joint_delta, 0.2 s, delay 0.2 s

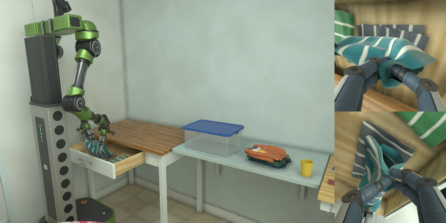R joints -20 -36 101 51 -29 133, 231 -79 796, -3 30 -95, -82 -55 -15, 0, tips 0 -5 141, 12 8 145, -12 8 145. L joints -44 -28 103 -16 -84 -42, 232 74 796, 9 -38 -92, 4 92 -38, 0, tips 0 7 144, 12 -7 146, -12 -9 146. Torso joints 759. Base. Camera -866 -1597 1400, 77 61 -20, 62 -79 -2

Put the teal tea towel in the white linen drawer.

R487494472533505478500t500516491i500485493m500484492 L472503471526486517500t500479488i500517492m500518491 B500500500
